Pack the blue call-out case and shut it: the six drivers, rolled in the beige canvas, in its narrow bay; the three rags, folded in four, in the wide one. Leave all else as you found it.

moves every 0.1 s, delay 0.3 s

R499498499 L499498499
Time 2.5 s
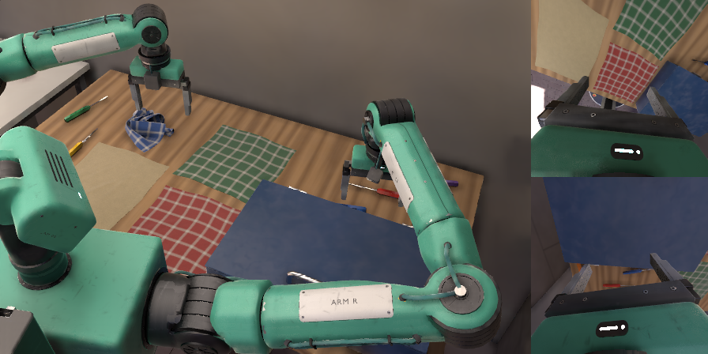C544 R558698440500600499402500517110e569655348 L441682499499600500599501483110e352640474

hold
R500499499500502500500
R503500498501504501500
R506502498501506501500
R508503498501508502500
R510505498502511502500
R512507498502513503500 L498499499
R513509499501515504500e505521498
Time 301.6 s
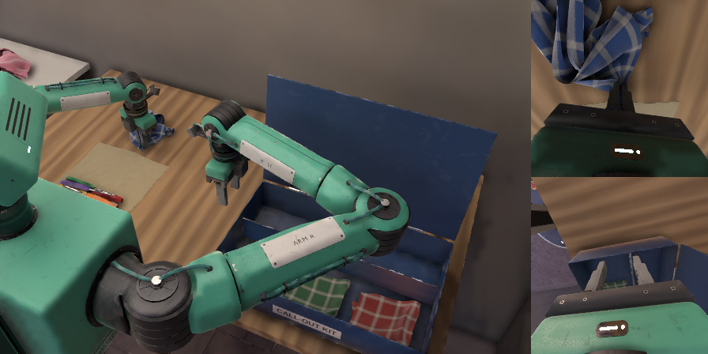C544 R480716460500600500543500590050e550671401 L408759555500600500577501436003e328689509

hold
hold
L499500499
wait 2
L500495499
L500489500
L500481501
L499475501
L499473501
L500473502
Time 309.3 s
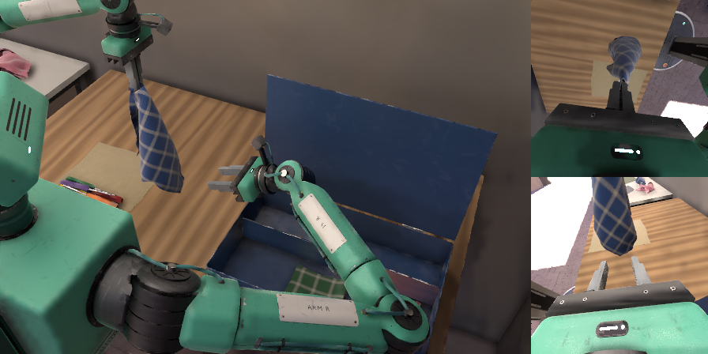C544 R471711470417537541544500590044e556700364 L429661493500600500457500410003e338627502

hold
hold
hold
hold
hold
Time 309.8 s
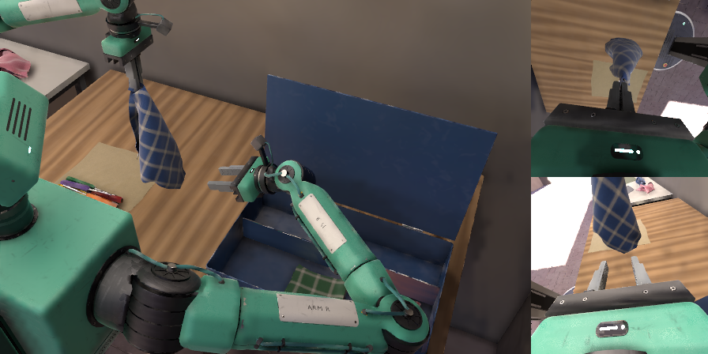C544 R471711470417537541544500590044e556700364 L429661493500600500457500410003e338627502

hold
hold
hold
hold
hold
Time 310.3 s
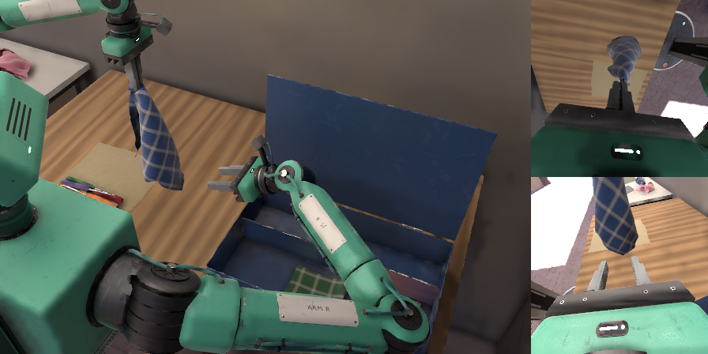C544 R471711470417537541544500590044e556700364 L429661493500600500457500410003e338627502

hold
hold
hold
hold
hold
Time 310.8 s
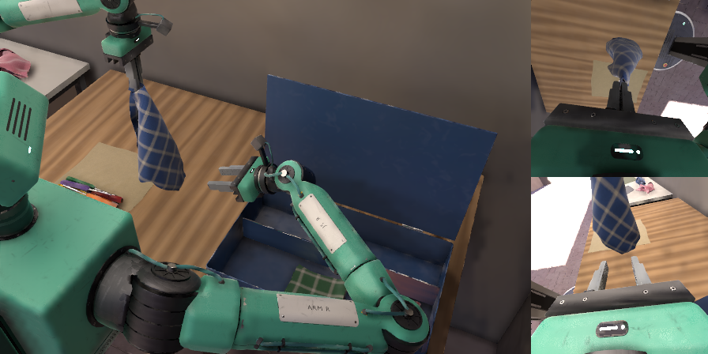C544 R471711470417537541544500590044e556700364 L429661493500600500457500410003e338627502

hold
hold
hold
hold
hold
hold
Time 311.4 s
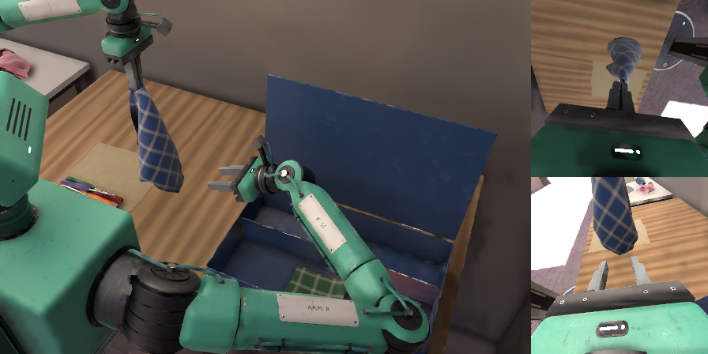C544 R471711470417537541544500590044e556700364 L429661493500600500457500410003e338627502

hold
hold
hold
hold
hold
